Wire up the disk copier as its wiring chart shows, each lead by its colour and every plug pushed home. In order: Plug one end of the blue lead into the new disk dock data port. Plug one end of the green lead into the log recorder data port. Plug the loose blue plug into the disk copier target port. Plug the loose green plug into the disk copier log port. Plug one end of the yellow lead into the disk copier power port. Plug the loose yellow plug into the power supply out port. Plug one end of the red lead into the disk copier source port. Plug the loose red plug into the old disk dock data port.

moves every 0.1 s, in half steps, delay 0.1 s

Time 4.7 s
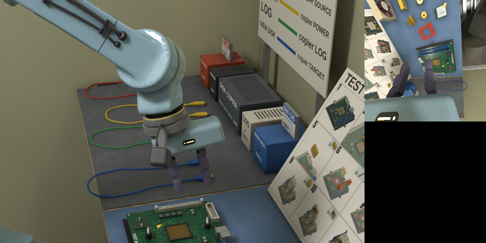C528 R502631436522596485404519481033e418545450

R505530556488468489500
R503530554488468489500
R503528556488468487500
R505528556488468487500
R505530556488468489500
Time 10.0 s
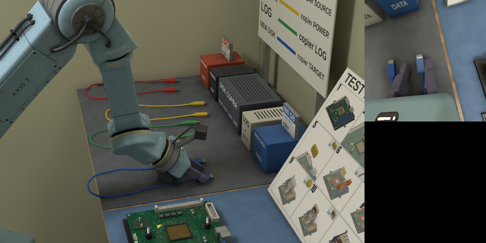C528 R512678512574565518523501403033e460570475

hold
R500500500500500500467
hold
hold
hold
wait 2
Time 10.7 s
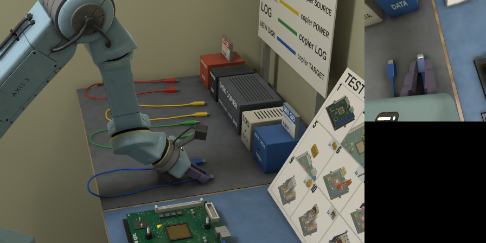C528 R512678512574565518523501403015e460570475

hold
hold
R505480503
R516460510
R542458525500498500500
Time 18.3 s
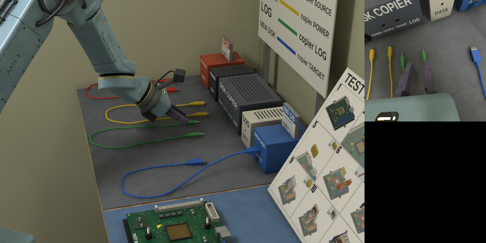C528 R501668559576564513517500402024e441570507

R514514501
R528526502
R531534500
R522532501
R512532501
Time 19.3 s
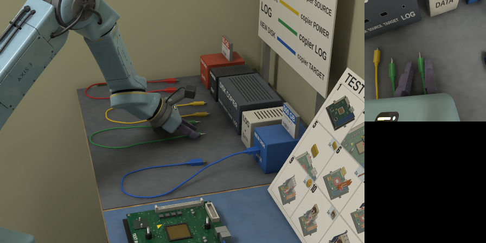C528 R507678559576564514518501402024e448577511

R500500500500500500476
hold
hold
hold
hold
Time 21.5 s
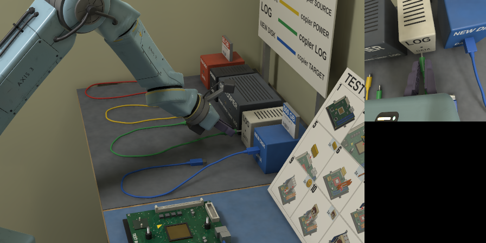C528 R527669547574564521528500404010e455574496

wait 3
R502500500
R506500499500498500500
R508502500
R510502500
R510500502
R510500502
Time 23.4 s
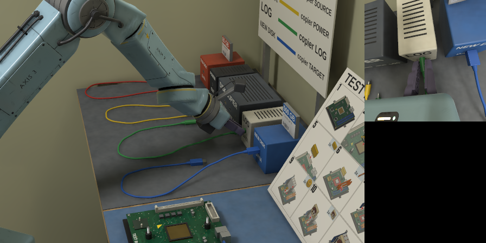C528 R533669548573565522529500404010e457576497

R528504504
R502502500500500500500
R502502500500500498500
hold
hold
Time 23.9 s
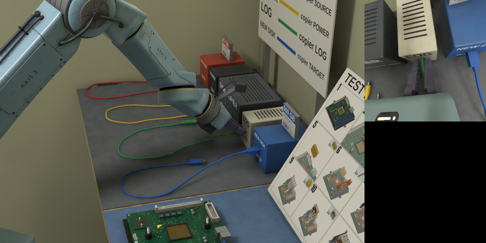C528 R533669548573565522529500404010e457576497

hold
hold
R500500498500502498500
R498500498
R498500498500500498500
hold
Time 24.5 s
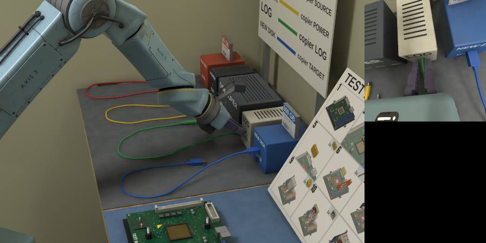C528 R533669548574564522528500404010e457576497

hold
R498500498500500500510
hold
hold
hold
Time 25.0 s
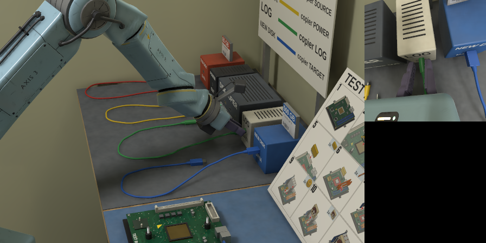C528 R533669548574564522528500404020e457576497

hold
hold
R495484497
R486466491500500500508
R468454479500502500500
R452460467
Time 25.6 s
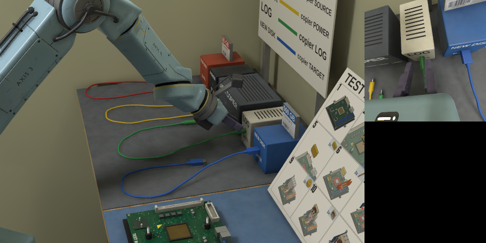C528 R530663546574564522528500404028e453571495

R436476456500504500500
R427494450
R423506449500504502500
R424514451500504502500
R433526457498504500500
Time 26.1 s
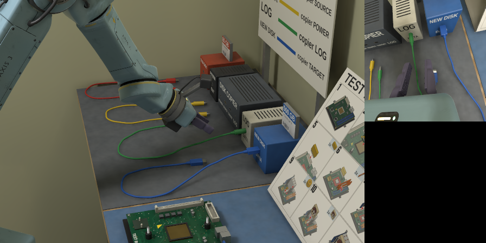C528 R513661534574564520526501403028e445562488

R444536464498504500500
R462532476
R479522485
R489514494
hold
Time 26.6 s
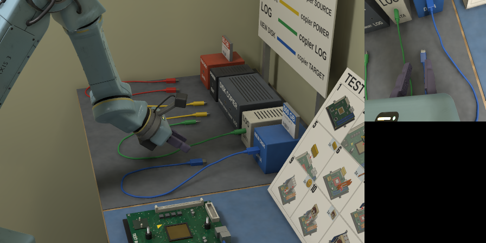C528 R501668527575564518524500403028e444561487

R500500500500502500500
hold
hold
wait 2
R516514503500506500500
R530526504500510502500
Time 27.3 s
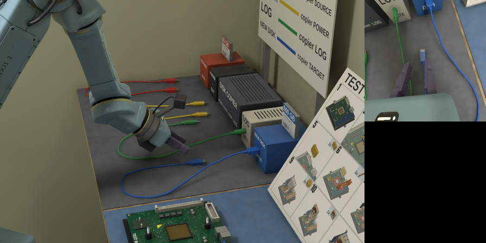C528 R502668527575564517522500403028e446563488

R531534507500510502500
R524532503500510500500
R512532502
R504528501
R500514500
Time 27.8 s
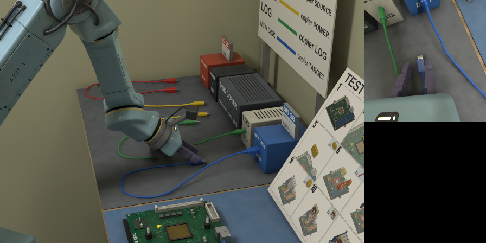C528 R508676528575565511515500401028e451569493

hold
R500500500
R500500500500500500471
hold
hold
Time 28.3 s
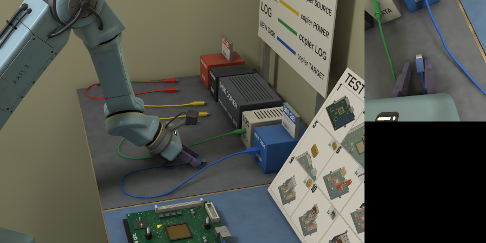C528 R508678528575565511515500401025e453570493

hold
hold
hold
hold
hold
R500478500
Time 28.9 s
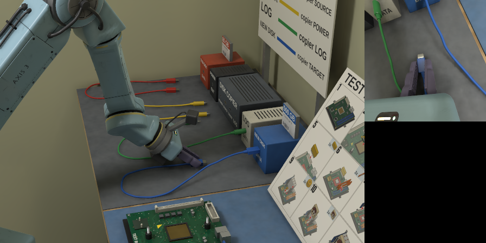C528 R508678528575565511515500401014e453570493

R501452504
R504432519502498500500
R509430543500496500500
R515452573500494500500e479492514
R521480596500492500500
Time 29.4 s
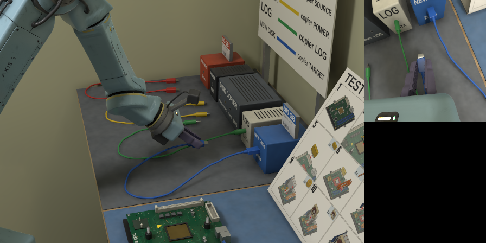C528 R509665532575565512516500401014e445563491

R525498603500492500500
R523498605500492500500
R523500605500490500500
R525502603500490500500
R525510583500492498500
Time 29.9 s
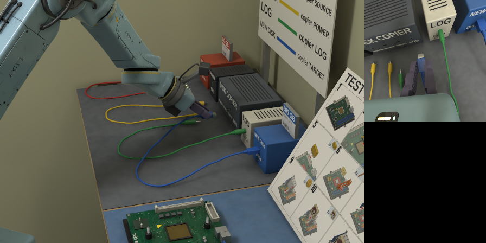C528 R515663559574565518523500403014e446570503

R524520558e524542530
R523528536
R521528517500498500500
R511516504
hold
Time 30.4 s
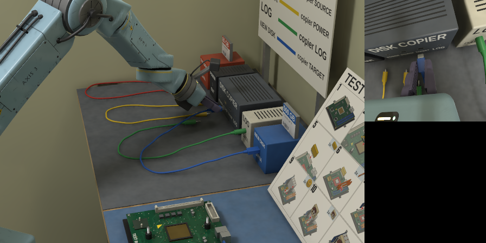C528 R521669574573565521527500404014e451581512

hold
hold
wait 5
R502502500
R508502502
R510500502
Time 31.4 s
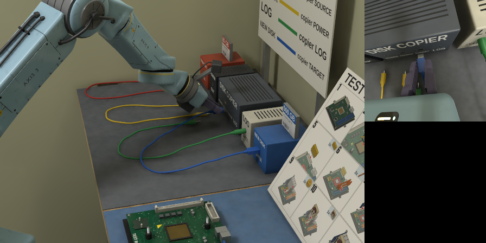C528 R522669574573565521528500404014e451582512

R510500502
R510500502
R510500502
R508498502
R510500502
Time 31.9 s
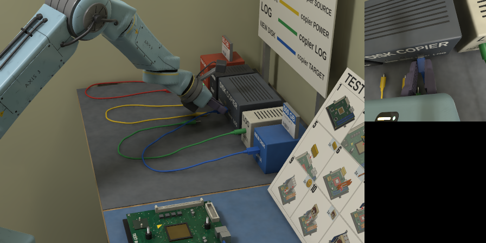C528 R524669575573565521528500404014e453583512

R514502503
R516502503
R518502504
R522502503
R526504503
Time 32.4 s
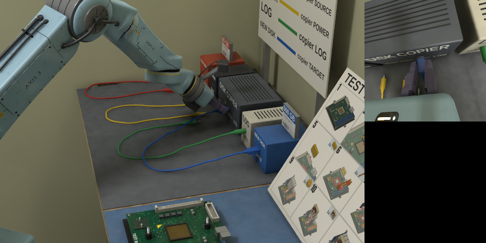C528 R525669575573565521528500404014e454584512

R528504504
R502502500500500500500
hold
hold
hold
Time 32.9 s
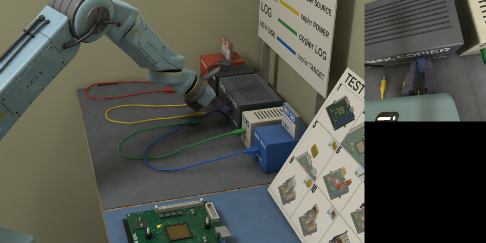C528 R526669575573565521528500404014e454584512

hold
hold
R500502498500502498500
R496502497
hold
hold
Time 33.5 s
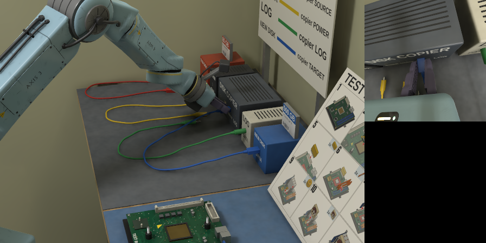C528 R526669575574564521527500404014e453584512

hold
R500500500500500500500
hold
hold
hold
R500500500500500500510
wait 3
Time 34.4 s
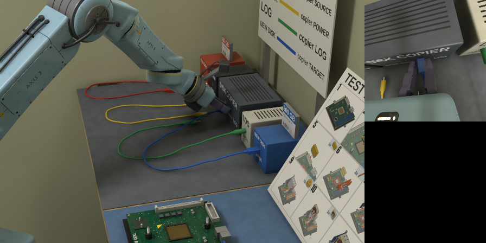C528 R526669575574564521527500404022e453584512

hold
hold
R493482496
R481466492500500502500
R459458489500502502500
R440464493500504500500
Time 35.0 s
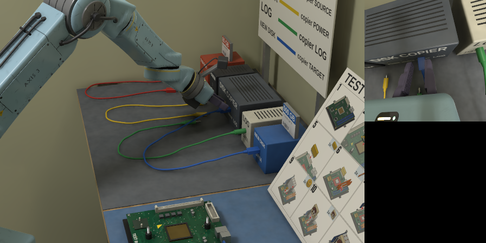C528 R524665574573565521527500404024e451581511

R421482498500506500500
R414504502500508500500
R422526504500508500500
R434536502498508500500e481504523
R455532501
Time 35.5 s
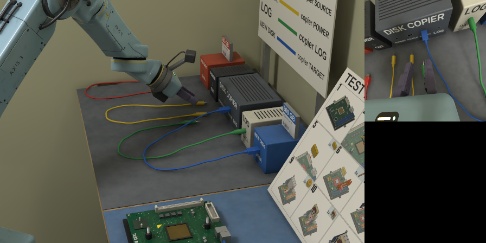C528 R504663574574565517523500403024e440573513

R473524502500504500500
R488514499
hold
R500500500
hold
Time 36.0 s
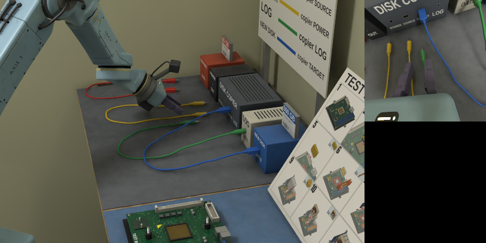C528 R497668574575565515519500402024e439574516

hold
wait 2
R516512503
R531526507500502500500
R533534507
R523534505500502498500
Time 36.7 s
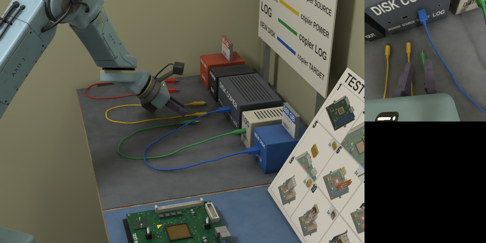C528 R501672575575565514518500402024e442579518

R514530503
R506526501
R500516500
hold
R500502500
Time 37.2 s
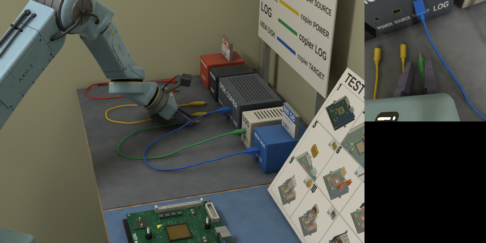C528 R504678575576564513518500402024e444583520

hold
R500502500500500502475
hold
R500502500500500500500
hold
hold
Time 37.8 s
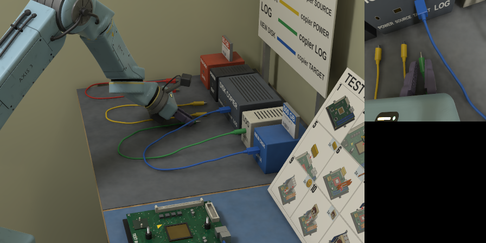C528 R504678576575564514518500402011e444583520

hold
hold
hold
hold
hold
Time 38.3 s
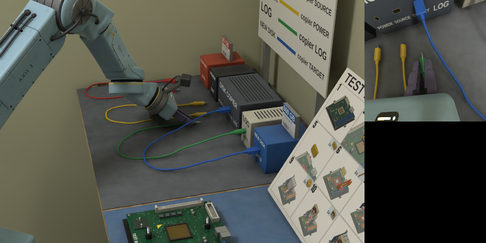C528 R504678575576564514518500402009e444583520

R500480500
R502458498
R512434490500498500500
R527430479500494500500
R549452461500488500500e518468444
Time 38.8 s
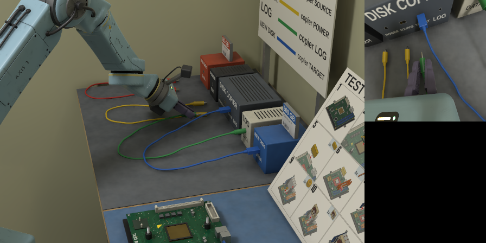C528 R506668574575564514519500402010e442575514

R565482452500484500500
R564508458500486502500
R550520474500490502500
R535528489500494500500
R523526497
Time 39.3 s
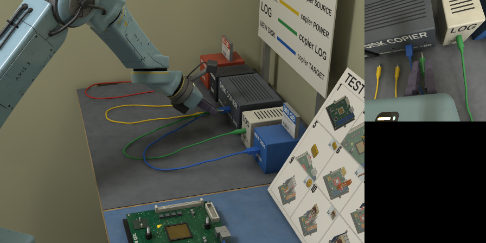C528 R520667565573565523530500404010e451576506

R510516500
hold
hold
hold
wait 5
R504498501
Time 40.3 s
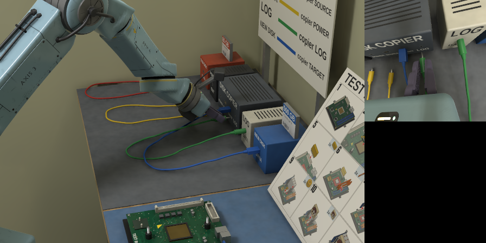C528 R522669565573564523530500405010e452578507

R508498502
R510498502
R510498502
R510500502
R510500502
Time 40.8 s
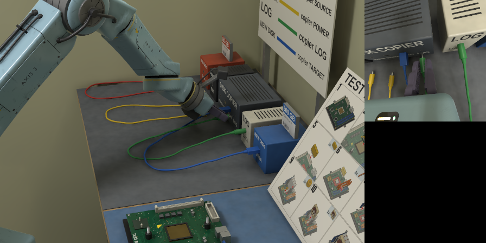C528 R525669565573564523530500405010e453579507

R510500502
R510500502
R512500502
R512500502
R516500503
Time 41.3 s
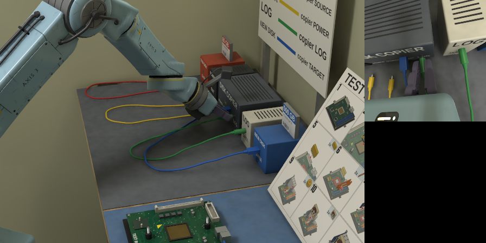C528 R527669566573565523530500405010e454580507

R516500503
R518502504
R520502504500500498500
R520502502
R522502503
